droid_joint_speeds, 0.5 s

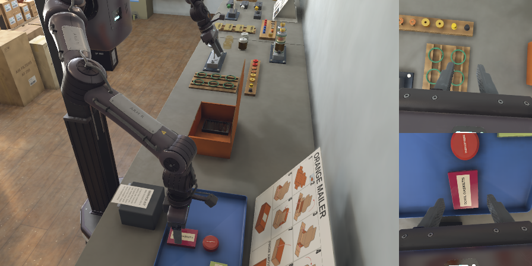R joints 61 54 -87 46 -63 2 78, 489 -521 63, 0 0 -100, 7 -100 0, 75. L joints 74 95 -100 122 -38 -23 106, 438 384 209, 50 0 -86, 1 -100 0, 40. Torso joints 946. Base. Camera 656 -1054 851, -17 77 -62, 98 22 1

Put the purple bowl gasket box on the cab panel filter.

[0.00, 0.00, 0.01, 0.02, 0.00, -0.01, 0.01, 0.31, 0.00, 0.00, 0.00, 0.00, 0.00, 0.00, 0.00, 0.64, 0.000, 0.000, 0.000, 0.000]
